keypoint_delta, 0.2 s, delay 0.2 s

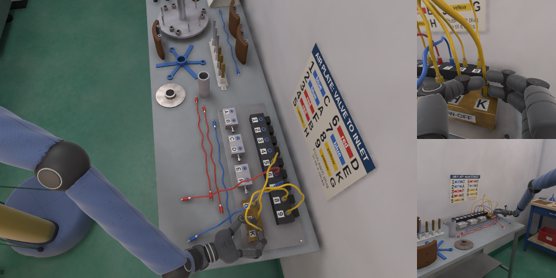R 172 970 148, 92 11 36, 36 6 -93, 3, tips 0 -15 159, 15 7 159, -15 13 160. Base. Camera 1041, -1 88 47, 100 1 0

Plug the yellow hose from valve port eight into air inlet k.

R497503498493498518506501482t500492500i500514501m500508501 B500500500
